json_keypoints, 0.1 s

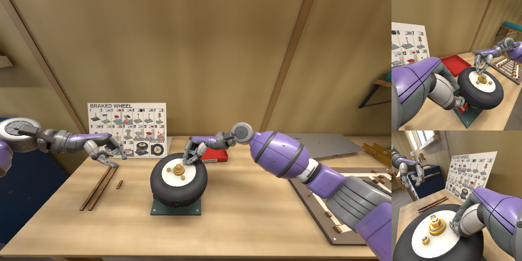R 504 33 989, -42 58 -70, 76 65 9, 0, tips 16 41 123, 17 53 125, 7 45 63, -10 43 56. L 454 247 1046, -32 -67 -67, -90 43 0, 9, tips 15 -30 125, 15 -64 125, 6 -44 74, -10 -40 66. Base. Head 0 34. Camera 165 -1 1358, 83 0 -57, 0 -100 0
{"right": {"points": [553.9, -37.3, 1072.6, 496.3, 26.2, 988.0, 511.5, 39.1, 989.8], "thumb": [16.2, 41.2, 122.9], "index": [17.0, 53.2, 124.5], "middle": [6.9, 45.5, 62.6], "ring": [-9.9, 42.8, 56.1]}, "left": {"points": [492.8, 327.4, 1125.8, 441.2, 252.8, 1045.9, 467.5, 240.3, 1045.8], "thumb": [14.8, -29.7, 124.5], "index": [15.1, -63.9, 125.1], "middle": [6.1, -43.8, 74.4], "ring": [-9.9, -40.0, 66.0]}, "base": [0.0, 0.0, 0.000], "head": [0.001, 0.600]}

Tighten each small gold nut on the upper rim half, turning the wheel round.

{"right": {"points": [549.9, -35.6, 1069.4, 493.3, 29.3, 985.2, 508.8, 41.9, 986.9], "thumb": [16.1, 50.3, 119.3], "index": [18.6, 42.7, 120.0], "middle": [6.8, 44.6, 63.2], "ring": [-9.8, 42.8, 56.0]}, "left": {"points": [492.6, 328.1, 1125.8, 441.1, 253.4, 1045.9, 467.2, 241.0, 1045.8], "thumb": [14.3, -29.1, 124.4], "index": [14.7, -64.3, 125.0], "middle": [5.8, -44.0, 74.0], "ring": [-9.9, -40.0, 66.1]}, "base": [-0.1, 0.0, 0.000]}
